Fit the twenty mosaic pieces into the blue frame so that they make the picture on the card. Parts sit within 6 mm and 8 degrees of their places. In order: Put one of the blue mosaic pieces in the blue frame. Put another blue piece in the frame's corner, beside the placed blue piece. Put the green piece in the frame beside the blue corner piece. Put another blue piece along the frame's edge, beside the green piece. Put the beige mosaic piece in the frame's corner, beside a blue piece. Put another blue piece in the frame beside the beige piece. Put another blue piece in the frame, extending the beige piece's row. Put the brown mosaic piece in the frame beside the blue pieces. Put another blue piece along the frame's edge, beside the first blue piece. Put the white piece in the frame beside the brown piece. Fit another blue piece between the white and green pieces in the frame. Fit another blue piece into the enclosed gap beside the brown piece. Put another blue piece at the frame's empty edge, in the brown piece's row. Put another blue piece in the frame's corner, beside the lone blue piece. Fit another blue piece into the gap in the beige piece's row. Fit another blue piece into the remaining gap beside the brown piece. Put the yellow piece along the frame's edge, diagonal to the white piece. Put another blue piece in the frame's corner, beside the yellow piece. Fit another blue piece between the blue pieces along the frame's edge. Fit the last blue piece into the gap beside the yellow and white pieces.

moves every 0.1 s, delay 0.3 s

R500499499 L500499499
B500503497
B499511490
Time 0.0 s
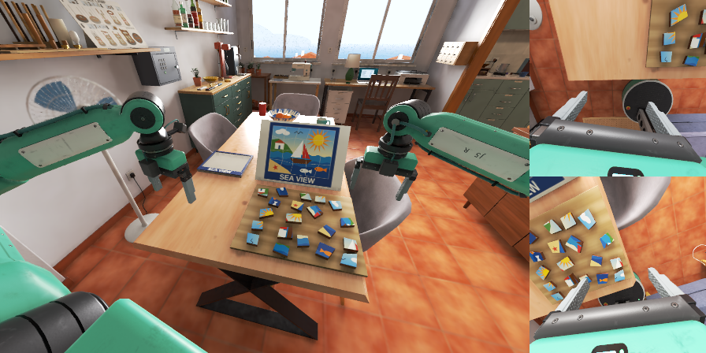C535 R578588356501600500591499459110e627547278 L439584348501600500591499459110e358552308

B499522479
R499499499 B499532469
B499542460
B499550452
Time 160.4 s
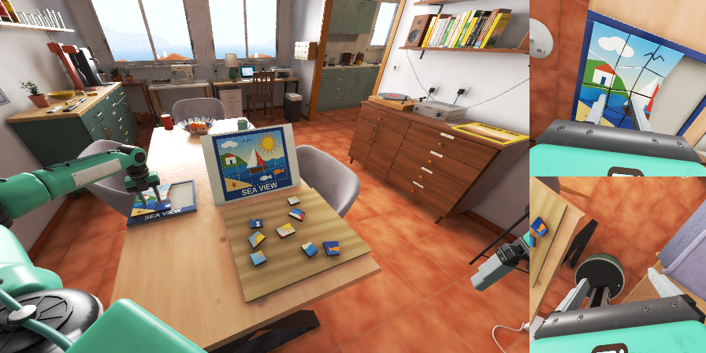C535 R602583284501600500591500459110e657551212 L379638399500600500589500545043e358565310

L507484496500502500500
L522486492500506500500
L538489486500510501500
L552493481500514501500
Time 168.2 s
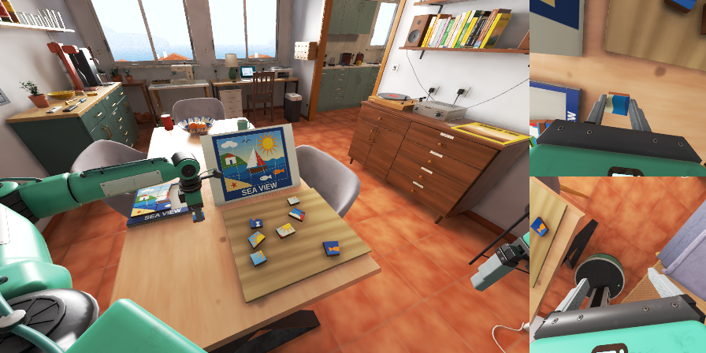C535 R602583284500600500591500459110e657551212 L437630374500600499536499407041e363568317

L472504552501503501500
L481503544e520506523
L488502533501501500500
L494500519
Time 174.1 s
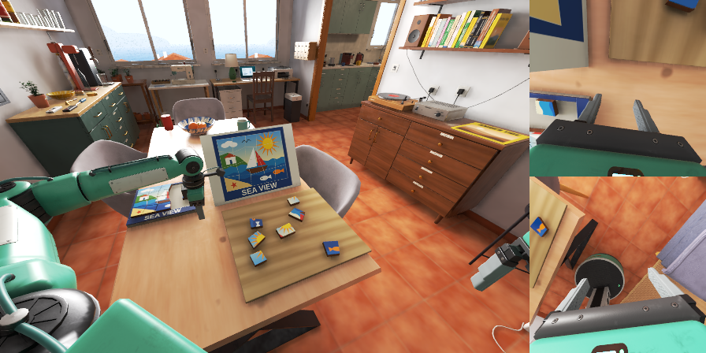C535 R602583284500600500591500459110e657551212 L446630372499600501522501402059e368571322

L563499473499533500500
L564499475499533500500
L565500478500533499500
L566500481500533499500
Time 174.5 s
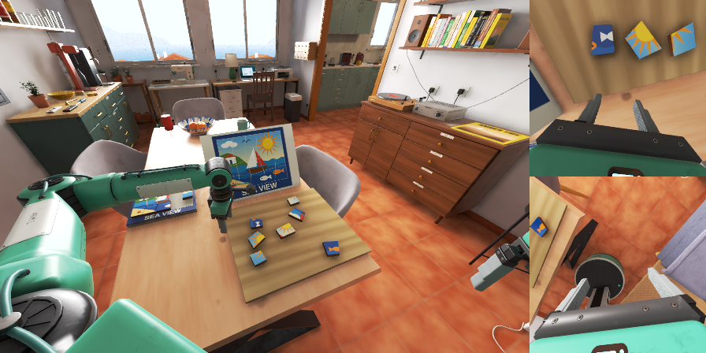C535 R602583284501600500591500459110e657551212 L469630360500600500484500401059e378575332

L566500483500532500500e563509528
L566501485500532500500e566504524
L566502486500533499500
L567503487500533499500
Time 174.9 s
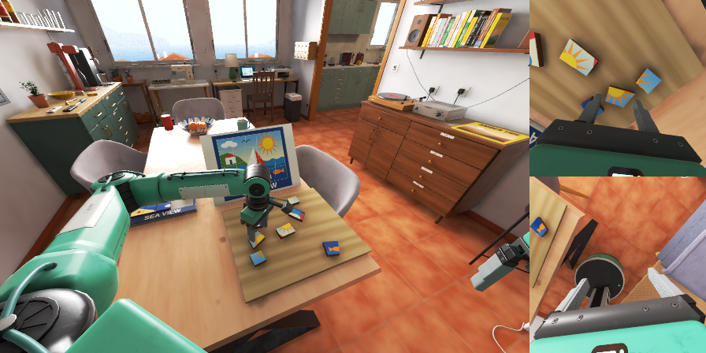C535 R602583283500600500591500459110e657551212 L501631351500600500434500425059e408582349

L566503490500532499500
L565503491500532499500
L560503493500529499500
L550502495500524499500
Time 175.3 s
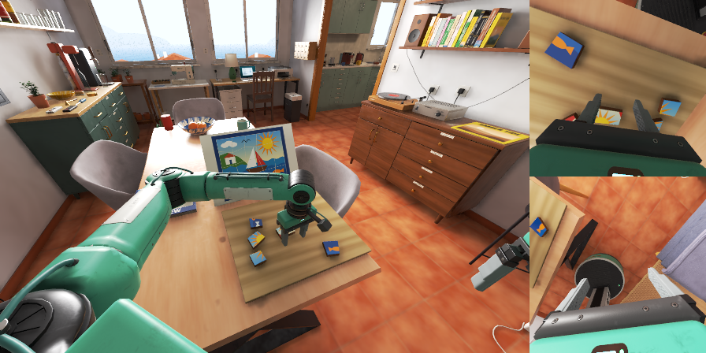C535 R602583283500600500591500459110e657551212 L530632346500600500406500465059e437584355

L537502497500518499500
L521501499500511499500
L509500500500505499500
hold
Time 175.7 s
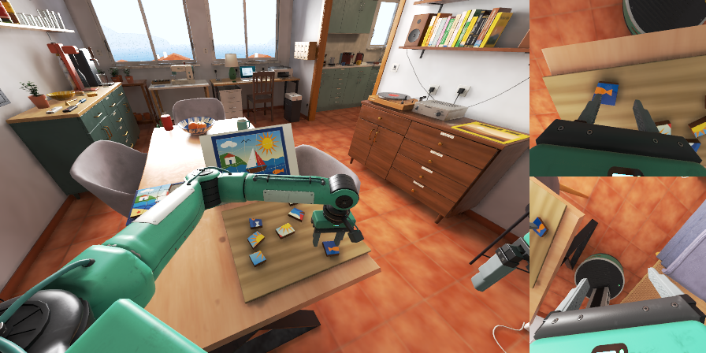C535 R602583283500600500591500459110e656551212 L550633343500600500400500498059e456583355

hold
hold
hold
hold
L498500500
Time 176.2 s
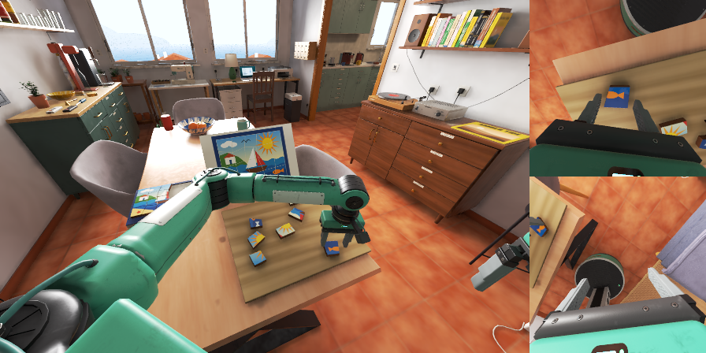C535 R602583283500600500591500459110e657551212 L554634343501600499400501506059e462583354

L497500500
L498499500
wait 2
L499502499
L499506499
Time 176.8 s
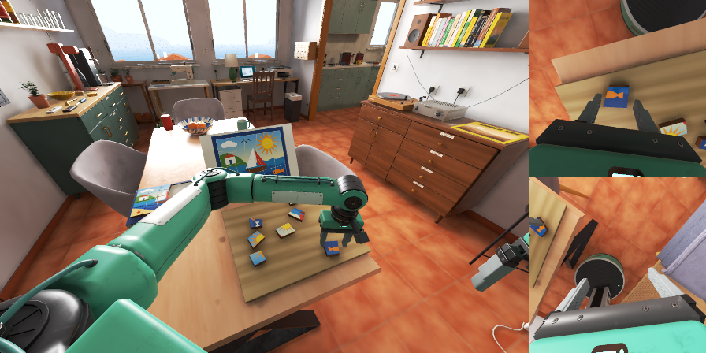C535 R602583283500600500591500459110e657551212 L554634344501600499400501506059e461583354

L499510499
L499512499
L499510499
L499507499
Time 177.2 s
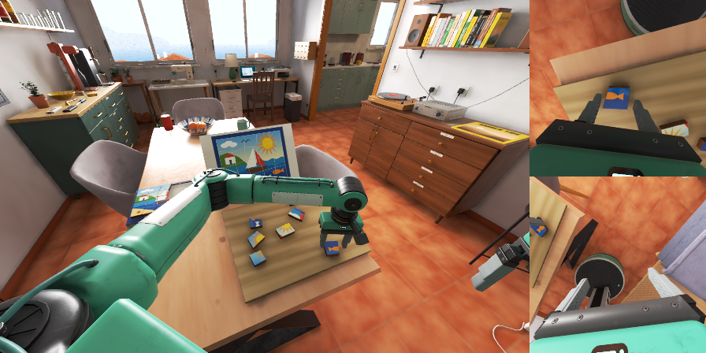C535 R602583283500600500591500459110e657551212 L554636343501600499400501506059e461584354

L499504500
hold
hold
L499499499500500500474
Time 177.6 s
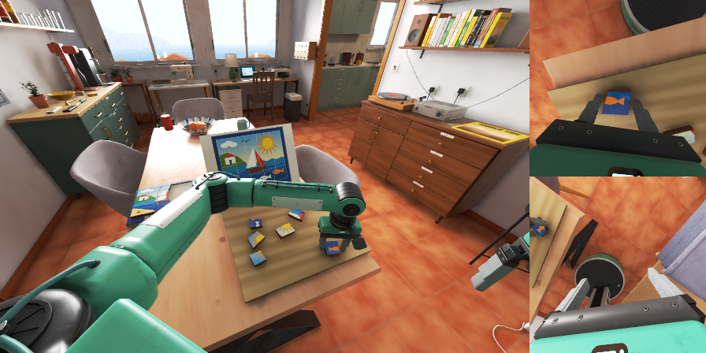C535 R602583283500600500591500459110e657551212 L554640343501600499400501506059e461586353

hold
hold
hold
hold
